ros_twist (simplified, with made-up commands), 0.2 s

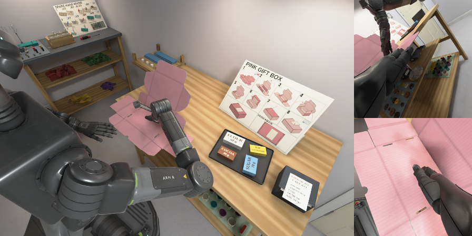R 387 -30 847, -43 9 -90, 79 53 -32, 31, tips 55 104 74, 26 143 97, 4 156 98, -18 147 94, -40 122 85. L 231 180 784, 24 -35 -90, -42 80 -42, 29, tips 56 -104 74, 26 -143 97, 4 -153 102, -18 -145 97, -40 -123 85. Base. Camera 12 -474 1530, 56 41 -72, 58 -81 0

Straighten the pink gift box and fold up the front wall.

right_twist: {linear: {x: 0.000, y: 0.000, z: 0.000}, angular: {x: 0.00, y: 0.00, z: 0.00}}
right_gripper: {position: 0.016}
right_thumb: {thumb_x: 0.000, thumb_y: 0.000, thumb_z: 0.000}
right_index: {index_x: 0.000, index_y: 0.000, index_z: 0.000}
right_middle: {middle_x: 0.002, middle_y: -0.007, middle_z: 0.005}
right_ring: {ring_x: 0.002, ring_y: -0.015, ring_z: 0.012}
right_little: {little_x: 0.000, little_y: 0.000, little_z: 0.000}
left_twist: {linear: {x: -0.039, y: 0.030, z: -0.045}, angular: {x: 0.06, y: -0.16, z: 0.00}}
left_gripper: {position: 0.029}
left_thumb: {thumb_x: 0.000, thumb_y: 0.000, thumb_z: 0.000}
left_index: {index_x: 0.000, index_y: 0.000, index_z: 0.000}
left_middle: {middle_x: 0.000, middle_y: 0.000, middle_z: 0.000}
left_ring: {ring_x: 0.000, ring_y: 0.000, ring_z: 0.000}
left_little: {little_x: 0.000, little_y: 0.000, little_z: 0.000}
cmd_vel: {linear: {x: 0.000, y: 0.000}, angular: {z: 0.00}}
